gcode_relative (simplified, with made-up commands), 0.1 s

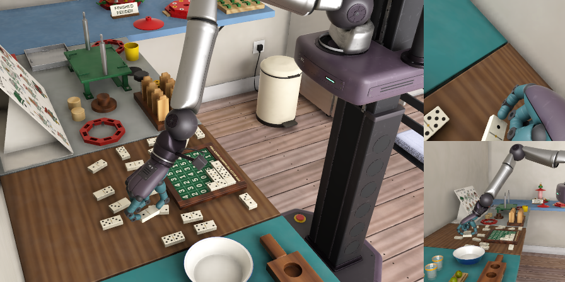R 648 88 43, 1 0 -100, 97 26 0, 28, tips 16 17 107, 16 77 108, 6 44 65, -10 41 58, -21 41 53. Base. Camera 910 896 869, -38 -72 -58, -89 45 3

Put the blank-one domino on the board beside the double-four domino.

G91 G1 X-23.6 Y-11.9 Z0.8 A-0.2 B0.3 C9.3 S13.6
